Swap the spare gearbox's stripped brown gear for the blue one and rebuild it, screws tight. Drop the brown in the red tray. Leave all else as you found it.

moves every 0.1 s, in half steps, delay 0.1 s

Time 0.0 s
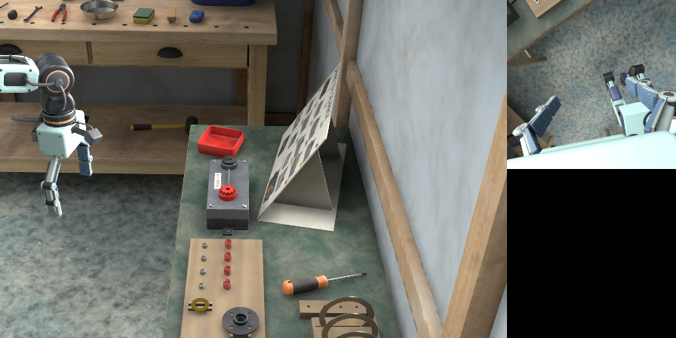C534 R406713539501600500480501402138e329634497

hold
R500496500
R500486500e500486500
R500472500e500470500
R500458500e500460500
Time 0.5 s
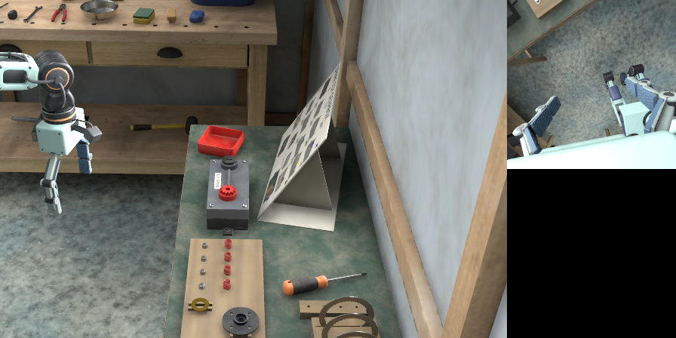C534 R406711539501600500480501402138e329633497

R500448500e500458500
R500450500e500458500
R500458500e500458500
R500460500e500458500
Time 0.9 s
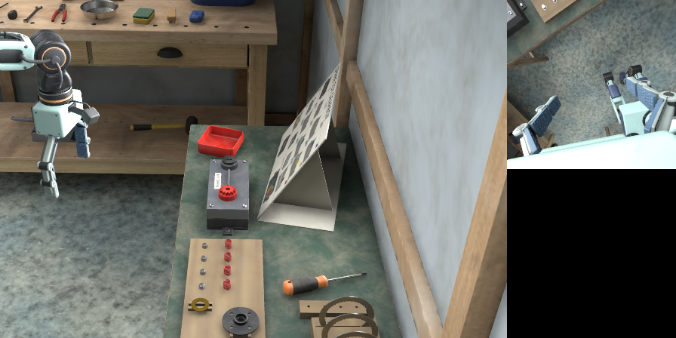C534 R406700539501600500480501402138e329624497

R500462500e500460500
R500462500e500460500
R500458500e500460500
R500462500e500460500
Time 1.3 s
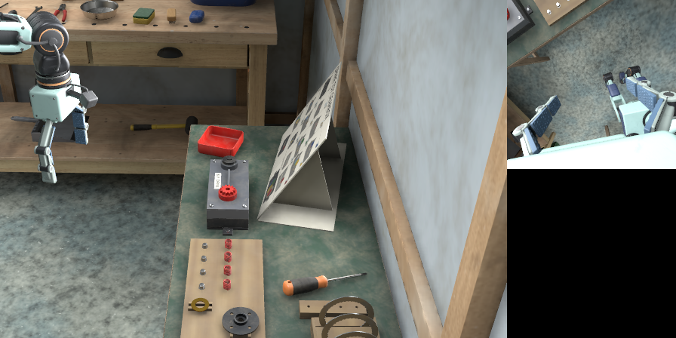C534 R406692539501600500480501402138e329615497

R500460500e500458500
R500460500e500458500
R500464500e500458500
R500476500e502464500
